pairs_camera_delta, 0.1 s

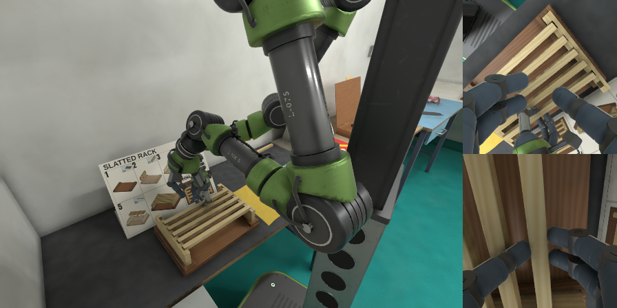R -116 191 937, -1 85 52, -64 -41 65, 13, tips 0 -15 144, 12 15 147, -12 15 147. L -129 122 713, 2 86 50, -99 -5 13, 22, tips 0 20 145, 12 -19 146, -12 -19 146. Base. Camera 734, -2 -86 -51

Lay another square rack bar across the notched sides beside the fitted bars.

R: position x=+0 y=+1 z=+0 rotation rx=+0.1 ry=+0.0 rz=+0.0 grip=+6 thumb thumb_x=+0 thumb_y=-3 thumb_z=+0 index index_x=+0 index_y=+2 index_z=+0 middle middle_x=+0 middle_y=+2 middle_z=+0 | L: position x=+0 y=+0 z=+0 rotation rx=+0.0 ry=+0.0 rz=+0.0 grip=-1 thumb thumb_x=+0 thumb_y=+0 thumb_z=+0 index index_x=+0 index_y=+1 index_z=+0 middle middle_x=+0 middle_y=+1 middle_z=+0 | base forward=+0 left=+0 turn_left=+0.0
